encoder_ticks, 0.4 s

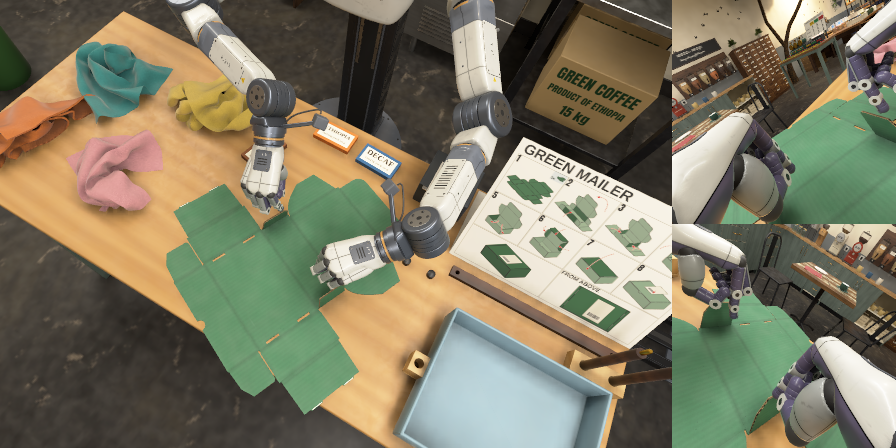R joints 75 9 -79 75 39 -60 67, 675 100 86, 13 23 -96, 97 16 17, 0, tips 21 44 80, 18 44 123, 6 44 74, -10 40 66, -22 38 60. L joints 60 33 -41 52 102 -55 -47, 748 236 88, 19 -43 -88, -70 57 -42, 0, tips 21 -44 80, 18 -46 124, 6 -43 74, -10 -41 66, -22 -39 60. Torso joints 619. Base. Camera 1017 342 884, -41 -13 -90, -45 89 7
2903,2148,1144,2905,2487,1368,2807,0,21,44,80,18,44,123,6,44,74,-10,40,66,-22,38,60,2734,2429,1580,2635,3209,1421,1517,0,21,-44,80,18,-46,124,6,-43,74,-10,-41,66,-22,-39,60,619,0,0,2048

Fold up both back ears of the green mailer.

2842,2205,1105,3026,2315,1288,3019,0,21,44,80,18,48,125,6,44,74,-10,40,67,-22,38,60,2810,2386,1637,2364,3259,1362,1333,0,21,-44,80,17,-47,125,6,-43,75,-10,-41,66,-22,-39,60,618,0,0,2048
